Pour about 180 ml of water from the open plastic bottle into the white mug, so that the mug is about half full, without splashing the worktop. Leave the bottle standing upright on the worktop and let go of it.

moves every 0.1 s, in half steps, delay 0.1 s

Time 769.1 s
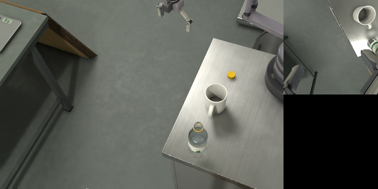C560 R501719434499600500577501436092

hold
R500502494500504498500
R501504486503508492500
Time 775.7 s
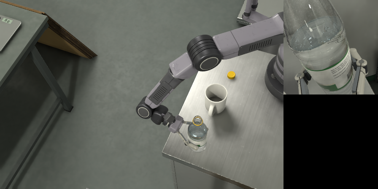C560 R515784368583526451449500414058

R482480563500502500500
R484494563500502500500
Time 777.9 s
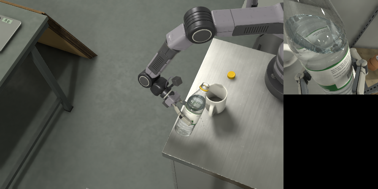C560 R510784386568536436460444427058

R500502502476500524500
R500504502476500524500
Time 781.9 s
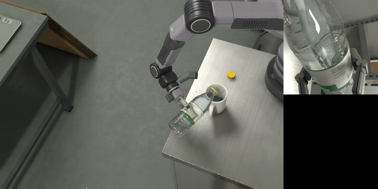C560 R509783385546527415513404477058

R500496500500500502500
hold
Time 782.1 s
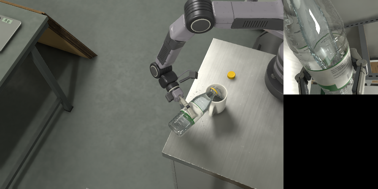C560 R509783385546527415513404477058

R500498500498500502500
hold
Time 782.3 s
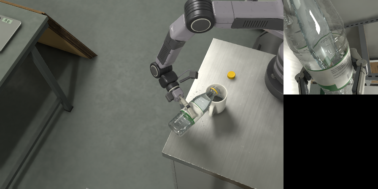C560 R509782385546527415514404477058

R500498500
R500496500
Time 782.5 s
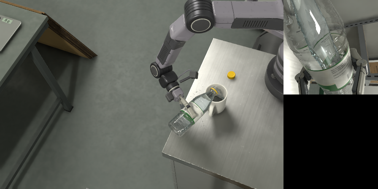C560 R509782385546526415514404478058

R500496500498500502500
hold
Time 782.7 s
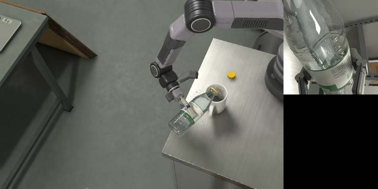C560 R509782385546526415514404478058

R500498502
hold
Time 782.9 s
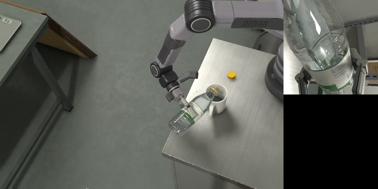C560 R509782385546526415515403479058

R500498500500500502500
R500498500
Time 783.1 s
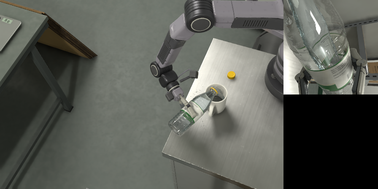C560 R509782385546526415515403479058

R500496500498500502500
hold
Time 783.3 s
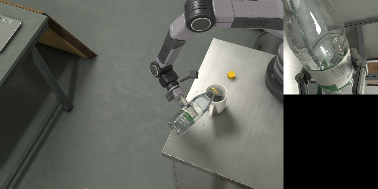C560 R509782385545526415516404479058

hold
R500498500
